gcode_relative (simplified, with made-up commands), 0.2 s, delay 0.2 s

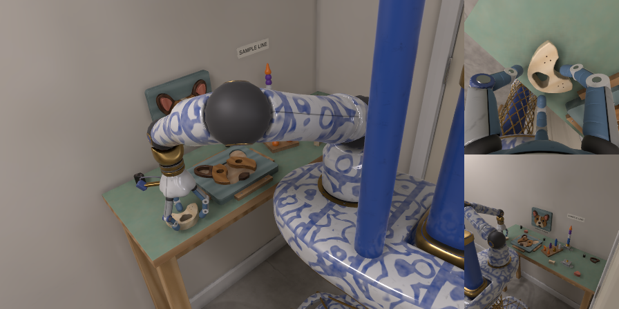R 380 281 31, -1 -1 -100, 31 -95 0, 69, tips 0 -42 146, 37 21 146, -37 21 147. Base. Camera -245 599 622, 66 -54 -52, -68 -72 -12

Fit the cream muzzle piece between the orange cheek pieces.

G91 G1 X0.0 Y0.0 Z0.0 A0.0 B0.0 C0.0 S66.2
M100 (thumb) 0.0 2.3 0.0
M100 (index) -2.4 -1.1 -0.1
M100 (middle) 2.1 -2.4 0.0
